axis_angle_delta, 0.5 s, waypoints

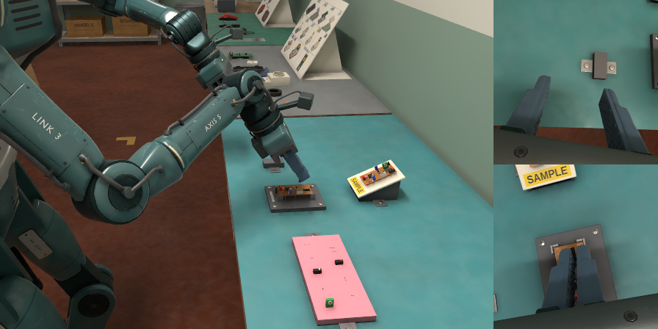R 569 -61 69, 55 -8 -83, -14 -99 0, 5. L 502 170 133, 57 -17 -81, -28 -96 1, 50. Base. Camera 279 -791 494, 21 86 -46, 97 -23 1

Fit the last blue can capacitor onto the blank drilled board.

right position: 0.0 2.5 -1.8; rotation: -0.42 -0.91 -0.04 0.1; gripper: 0.0
left position: 0.0 0.0 0.0
base: 0.0 0.0 0.0
